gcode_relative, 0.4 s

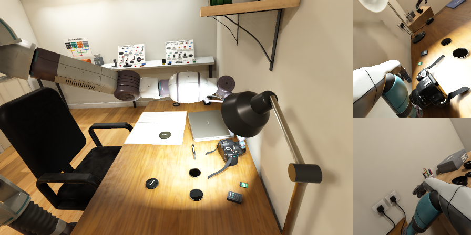R 460 -578 916, 88 32 -35, 39 -90 17, 119, tips 21 -14 152, 30 130 154, 6 130 155. L 896 203 835, 17 2 -98, -7 100 0, 53, tips 21 -7 154, 21 -108 155, 8 -54 93. Base. Camera 571 -462 1348, 7 88 -47, 99 -13 -9

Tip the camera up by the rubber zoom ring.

T2 G91 G1 X4.8 Y0.7 Z-30.3 A-0.1 B-0.1 C0.1 S53.1
